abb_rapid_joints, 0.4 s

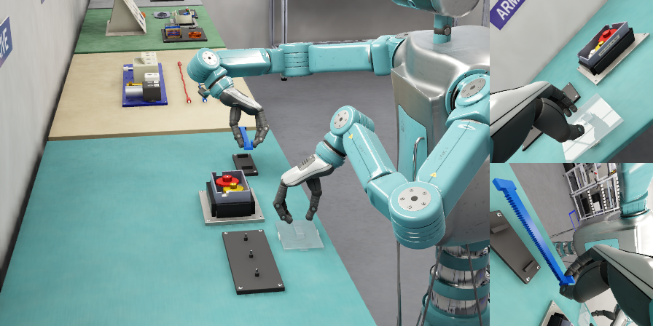R joints 89 38 -74 68 122 -112 -147, 491 -209 97, 3 47 -88, -100 5 0, 17, tips 15 31 124, 21 62 126, 4 63 125. L joints 61 43 -61 138 34 -102 72, 432 149 50, 0 0 -100, -100 3 0, 28, tips 15 -25 125, 21 -68 125, 4 -69 125. Torso joints 258. Base. Camera 740 1701 738, -12 -93 -34, -99 13 -1
T_ROB_R: MoveAbsJ [89.3,37.6,-74.4,68.2,122.1,-112.0,-146.9], vmax, fine, tool0;
T_ROB_R: g_MoveTo 16.6;
T_ROB_R: Set_thumb [14.8,30.5,124.5];
T_ROB_R: Set_index [20.6,61.6,125.7];
T_ROB_R: Set_middle [3.9,62.7,124.8];
T_ROB_L: MoveAbsJ [61.2,42.9,-61.1,137.9,33.7,-101.6,71.9], vmax, fine, tool0;
T_ROB_L: g_MoveTo 28.1;
T_ROB_L: Set_thumb [14.8,-25.2,124.5];
T_ROB_L: Set_index [21.0,-68.0,125.3];
T_ROB_L: Set_middle [4.2,-68.7,125.1];
Set_torso [257.5];
Set_base [0.0,0.0,0.0];

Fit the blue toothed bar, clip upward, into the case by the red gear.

T_ROB_R: MoveAbsJ [88.0,46.1,-71.6,80.5,125.3,-92.6,-121.9], vmax, fine, tool0;
T_ROB_R: g_MoveTo 2.0;
T_ROB_R: Set_thumb [17.2,51.7,117.6];
T_ROB_R: Set_index [20.3,47.9,120.9];
T_ROB_R: Set_middle [4.2,56.9,122.6];
T_ROB_L: MoveAbsJ [61.2,43.0,-61.1,137.9,33.7,-101.7,71.9], vmax, fine, tool0;
T_ROB_L: g_MoveTo 28.5;
T_ROB_L: Set_thumb [15.0,-25.1,124.5];
T_ROB_L: Set_index [21.0,-68.1,125.2];
T_ROB_L: Set_middle [4.2,-68.5,125.0];
